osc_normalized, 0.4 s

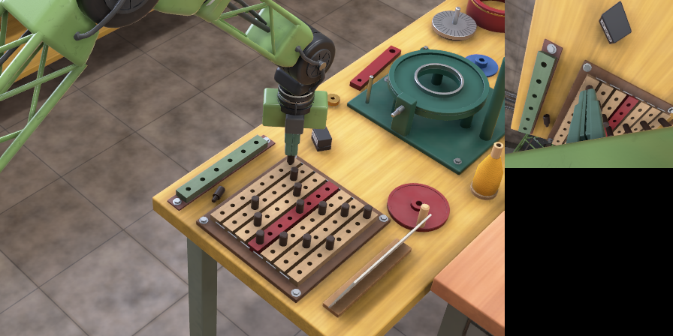R 958 -89 48, 1 0 -100, 66 -75 1, 0. Camera 75 -783 1134, 53 47 -71, 69 -72 4

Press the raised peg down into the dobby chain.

[0.001, 0.000, -0.070, -0.003, 0.014, 0.000, 1.00]
